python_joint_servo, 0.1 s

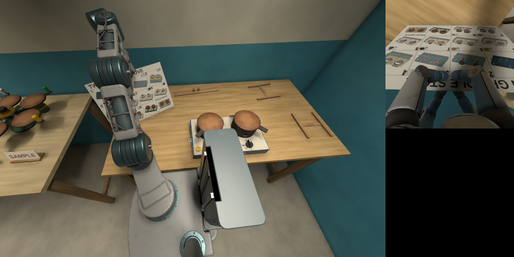R joints 64 18 34 50 -33 88 -31, 238 -619 265, 3 -14 -99, 95 -30 8, 14, tips 0 -17 154, 18 0 156, 0 15 154, -15 0 154. Torso joints 597. Base. Head -96 55. Camera -67 92 708, -6 -57 -82, -100 10 0
arm.servo_j([1.125, 0.318, 0.585, 0.873, -0.581, 1.539, -0.548])
arm.gripper.move(0.014)
arm.move_thumb(0.000, -0.017, 0.154)
arm.move_index(0.018, 0.000, 0.156)
arm.move_middle(0.000, 0.015, 0.154)
arm.move_ring(-0.015, 0.000, 0.154)
torso.move(0.597)
base.move(0.000, 0.000, 0.000)
head.move(-1.671, 0.959)

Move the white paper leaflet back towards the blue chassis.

arm.servo_j([1.350, -0.027, 0.481, 0.993, -0.255, 1.579, -0.753])
arm.gripper.move(0.001)
arm.move_thumb(0.000, -0.014, 0.153)
arm.move_index(0.007, 0.000, 0.150)
arm.move_middle(0.000, 0.006, 0.150)
arm.move_ring(-0.008, 0.000, 0.150)
